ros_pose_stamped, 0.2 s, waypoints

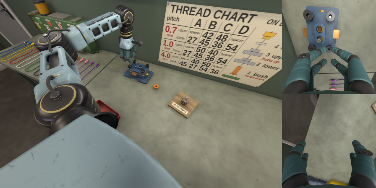R 374 -248 268, -1 0 -100, 66 75 -1, 112, tips 19 -66 131, 19 66 131, -19 66 131, -19 -66 131. L 432 512 128, 0 0 -100, -94 -33 0, 11, tips 18 14 131, 19 -13 131, -19 -13 131, -19 13 131. Base. Head 47 52. Camera 104 56 509, 42 44 -79, 73 -68 0
right_pose: {position: {x: 0.3740, y: -0.2480, z: 0.2682}, orientation: {x: -0.355, y: -0.935, z: 0.002, w: 0.004}}
right_gripper: {position: 0.1117}
right_thumb: {thumb_x: 0.0186, thumb_y: -0.0659, thumb_z: 0.1311}
right_index: {index_x: 0.0186, index_y: 0.0657, index_z: 0.1312}
right_middle: {middle_x: -0.0186, middle_y: 0.0657, middle_z: 0.1312}
right_ring: {ring_x: -0.0186, ring_y: -0.0657, ring_z: 0.1312}
left_pose: {position: {x: 0.4323, y: 0.5120, z: 0.1282}, orientation: {x: 0.817, y: -0.577, z: 0.001, w: 0.001}}
left_gripper: {position: 0.0105}
left_thumb: {thumb_x: 0.0184, thumb_y: 0.0135, thumb_z: 0.1313}
left_index: {index_x: 0.0186, index_y: -0.0132, index_z: 0.1314}
left_middle: {middle_x: -0.0186, middle_y: -0.0131, middle_z: 0.1310}
left_ring: {ring_x: -0.0186, ring_y: 0.0132, ring_z: 0.1311}
base: {forward: 0.0000, left: 0.0000, turn_left: 0.000}
head: {pan: 0.816, tilt: 0.916}

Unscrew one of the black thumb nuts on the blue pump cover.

right_pose: {position: {x: 0.3739, y: -0.2481, z: 0.2681}, orientation: {x: -0.355, y: -0.935, z: 0.001, w: 0.004}}
left_pose: {position: {x: 0.4320, y: 0.5131, z: 0.1261}, orientation: {x: 0.814, y: -0.581, z: 0.002, w: 0.002}}
left_thumb: {thumb_x: 0.0184, thumb_y: 0.0138, thumb_z: 0.1309}
left_index: {index_x: 0.0186, index_y: -0.0136, index_z: 0.1307}
left_middle: {middle_x: -0.0186, middle_y: -0.0133, middle_z: 0.1307}
left_ring: {ring_x: -0.0186, ring_y: 0.0135, ring_z: 0.1308}
